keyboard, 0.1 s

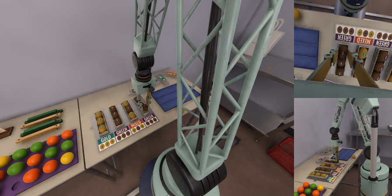R -18 549 456, 0 100 0, -87 0 -50, 41. Base. Head -30 46. Camera 1493, 0 72 69, 100 0 0

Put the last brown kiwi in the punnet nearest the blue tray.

> x3
